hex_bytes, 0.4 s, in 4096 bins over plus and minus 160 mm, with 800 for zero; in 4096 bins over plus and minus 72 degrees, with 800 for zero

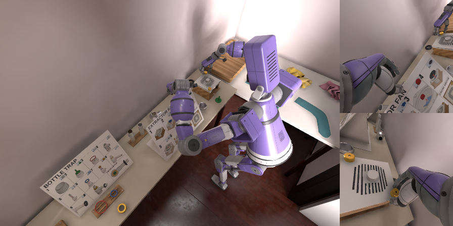R 267 1127 1175, 1 100 0, -98 1 -19, 28, tips 15 25 125, 24 69 126, 6 68 125, -10 40 66. L 10 914 758, 0 100 0, 42 0 -91, 33, tips 15 -23 124, 24 -71 126, 7 -71 125, -10 -40 66. Base. Camera 2097, -2 82 57, 100 2 0

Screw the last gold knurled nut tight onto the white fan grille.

8018007F67F78034FEB3A800800800800800800800800800800800800800800800800800800A71800800800800800800800800800800800800800800800
